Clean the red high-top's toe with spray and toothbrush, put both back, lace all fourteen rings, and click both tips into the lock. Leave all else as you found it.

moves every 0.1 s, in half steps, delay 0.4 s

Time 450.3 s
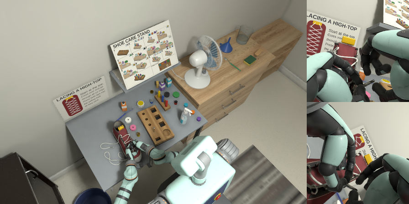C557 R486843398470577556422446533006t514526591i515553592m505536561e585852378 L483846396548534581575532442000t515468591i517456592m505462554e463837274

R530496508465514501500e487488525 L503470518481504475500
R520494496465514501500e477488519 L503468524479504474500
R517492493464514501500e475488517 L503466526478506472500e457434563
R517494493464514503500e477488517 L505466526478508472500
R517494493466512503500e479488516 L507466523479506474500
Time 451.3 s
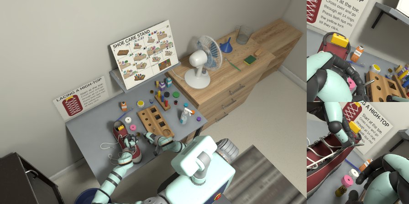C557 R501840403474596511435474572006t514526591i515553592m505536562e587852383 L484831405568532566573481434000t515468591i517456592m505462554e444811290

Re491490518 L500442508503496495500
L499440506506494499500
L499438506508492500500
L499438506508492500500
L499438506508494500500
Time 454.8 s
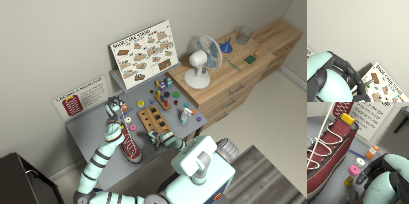C557 R504839402473596493442489581006t514526591i515553592m505536562e585851382 L466728407550494587585481450000t516469591i517456592m505462554e440762297

R503500495
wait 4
L500478490502498500500
L495456483504496499500
L492448479504496499500
L491446477504496499500
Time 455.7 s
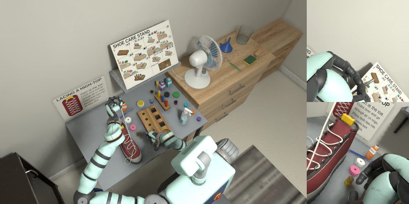C557 R504839401473596493442489581006t514526591i515553592m505536562e585851382 L467728407550494587585481450000t516469591i517456592m505462554e440762297

L492448479504496499500
L492448481504496499500
L492448479506496499500
L492450479506496497500
L492450479506496497500
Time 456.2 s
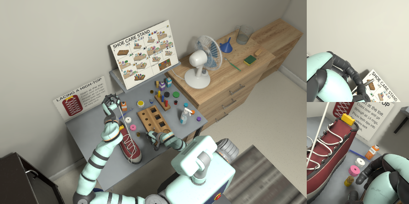C557 R504839401473596493442489581006t514526591i515553592m505536562e585851382 L464717403547491588586482452000t516469591i517456592m505462554e441757295

L492448479506496499500e506488521
L492448481504496499500e508484519
L494448481504496499500e507488525
L492450479506494499500
L492450479506494499500
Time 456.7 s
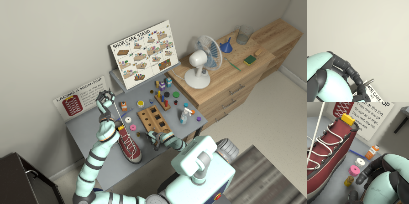C557 R504839401473596493442489581006t514526591i515553592m505536562e585851382 L460703398544487589587482455000t516469591i517456592m505462554e442752294

L492448481504496499500
L493452483504496499500
L498472488
L505492493
hold
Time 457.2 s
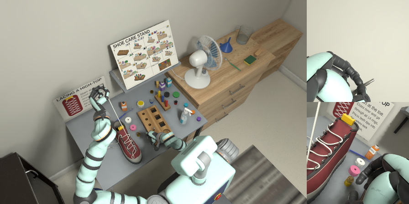C557 R504839401473596493442489581006t514526591i515553592m505536562e585851382 L456688393539482590589484458000t516469591i517456592m505462554e445746293

L506500497
hold
hold
hold
hold
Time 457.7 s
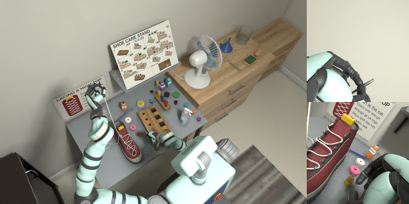C557 R504839401473596493442489581006t514526591i515553592m505536562e585851382 L454682391538481591590484459000t516469591i517456592m505462554e446743294

Li500504497
hold
hold
hold
hold
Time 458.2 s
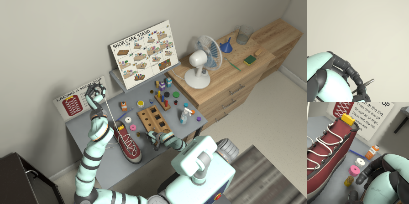C557 R504839401473596493442489581006t514526591i515553592m505536562e585851382 L454682391538481591590484459000t516469591i517456592m505462554e446743294

hold
hold
hold
hold
L506498499
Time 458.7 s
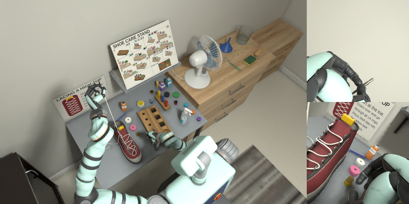C557 R504839401473596493442489581006t514526591i515553592m505536562e585851382 L454682391538481591590484459000t516469591i516456592m505462554e446743294

L506490499
L506484497
L506480497
L506480499502500500500
L506488499
hold
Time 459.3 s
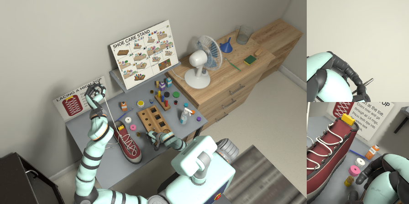C557 R504839401473596493442489581006t514526591i515553592m505536562e585851382 L454681391538481591590484459000t516469591i516456592m505462554e446742294

hold
hold
Lt500496499
hold
hold
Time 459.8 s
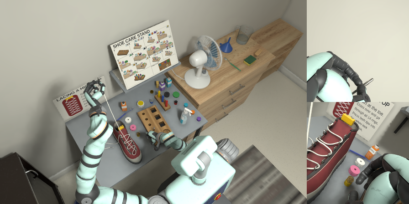C557 R504839401473596493442489581006t514526591i515553592m505536562e585851382 L454677391538480591590484459000t516469591i516456592m505462554e448741296

hold
hold
hold
hold
hold
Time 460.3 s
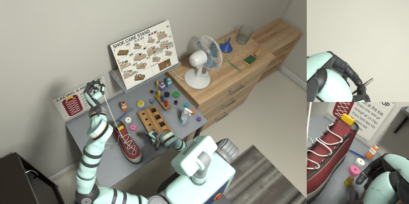C557 R504839401473596493442489581006t514526591i515553592m505536562e585851382 L454677391538480591590484459000t516468591i516456591m505462554e448741296

hold
hold
hold
hold
hold
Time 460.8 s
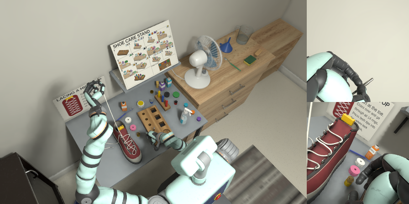C557 R504839401473596493442489581006t514526591i515553592m505536562e585851382 L454677391538480591590484459000t516468591i516456591m505462554e448741296

Lt500496497i501504498
hold
hold
hold
L487514456495502515500
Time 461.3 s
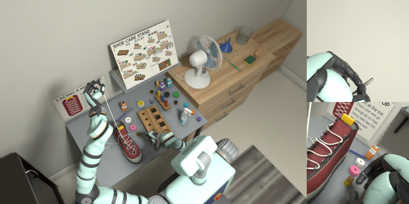C557 R504839401473596493442489581006t514526591i515553592m505536562e585851382 L454677391538480591590484459000t516468591i516456591m505462554e448741296

L467528415489504529500
L457534396488504533500
L457534396488504535500
L457534404486502535500
L457538413486502533500
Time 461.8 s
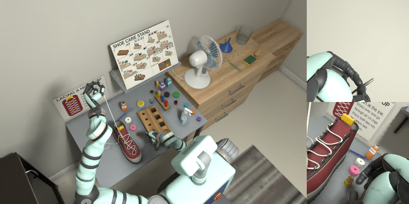C557 R504839402473596493442489581006t514526591i515553592m505536562e585851382 L452678388539484591590488459000t516469591i516456592m505462554e446742292

L449550428488504531500
L438562441489504529500
L430572442491502526500
L427576437490502524500
R504500497 L424590444486502523500e482556501
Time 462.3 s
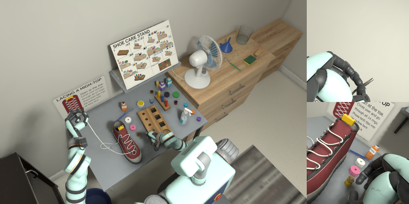C557 R504839401473596493442489581006t514526591i515553592m505536562e585851382 L439689361542507590590512457000t515469591i516456592m505462554e446751267

L434582442489502527500e466572523
L436578441491502528500
L439582449491502526500
L459594465490502524500
L482606479489502527500e485568515
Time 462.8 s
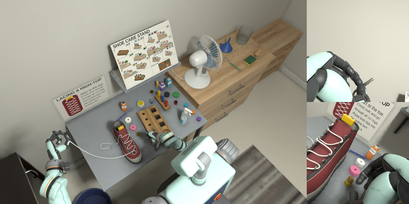C557 R504838401473596493442489581006t514526591i515553592m505536562e585851382 L420707347540527587583530453000t515469591i516456592m505462554e450758251

L493612487489502527500e492574510
L498614492490504524500e494578513
L497614496488504525500e497572517
L500610500488502525500
L523588514492502522500
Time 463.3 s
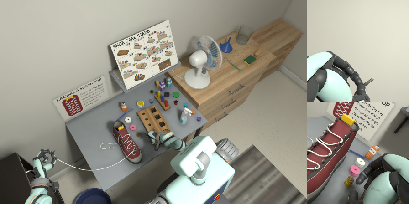C557 R503839401473596493442489581006t514526591i515553592m505536562e584851382 L405730336532543584572546449000t515468591i516456592m505462554e447778251

L550566529493502518500
L576544544492502514500
L592530553494502511500
L597524557496502511500
L588528556496502511500
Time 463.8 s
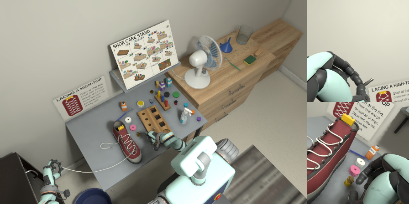C557 R503839401473596493442489581006t514526591i515553592m505536562e585851382 L404759337522556580559557444000t515469591i516456592m505462554e450799249

L558548558497502507500
L524568562e481534559
L504582564e483550571
R501502496 L500588565
R492500489498502498500e485484527 L514590560500500500500
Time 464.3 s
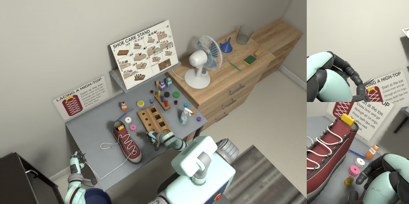C557 R504838401473596493442489581006t514526591i515553592m505536562e585851382 L426769352514563576551561440000t515469591i516456592m505462554e452803247

R480500483495504497500e474478536 L529590553
R474500481495506497500e468474535 L538590550
R470502479495506497500e464474534 L544592547
R463504477495506497500e461468538 L551592533
R456508472493508497500e457462543 L557594520
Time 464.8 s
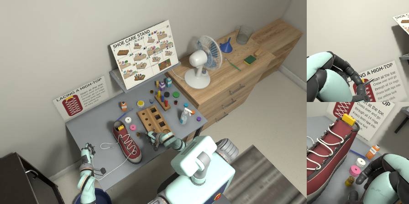C557 R502839401473596493443490581006t514526591i515553592m505536562e584850383 L430791370515563576550562439000t515469591i516456592m505462554e452815257

R453508470493510495500e453456544 L559592511
R454510472493508495500e453452544 L560592507
R461514477495506497500e466454545 L558590505
R471520485e477458547 L552586506
R476524492e485460550 L550580507
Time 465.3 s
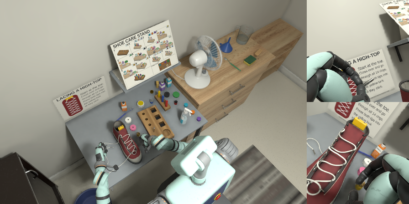C557 R492840395476597490448496585006t514526591i515553592m505536562e574845388 L442817381514563576550562439000t515468591i516456592m505462554e464836266

R479526496e487460547 L548576507
R483526497e489468537 L547566509
R485528499e490476522 L543556514
R492520500 L538538517
R498510498 L532522516
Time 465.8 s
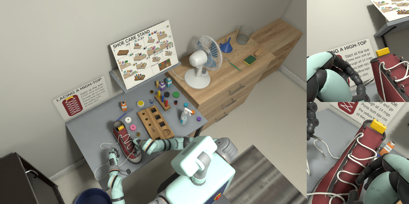C557 R480844391478597488453500588006t514526591i515553592m505536562e566836395 L456841383514563576550562440000t515468591i516456592m505462554e482848265

L520510510
hold
hold
hold
hold
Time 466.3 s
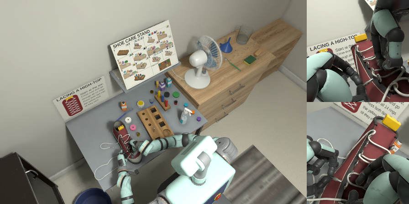C557 R476850391478597488453500588006t514526591i515553592m505536562e565833398 L466854387514563576550562440000t515469591i516456592m505462554e493853268

hold
L502500500
hold
L502502498
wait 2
R505500495509496506500 L504500499497504496500
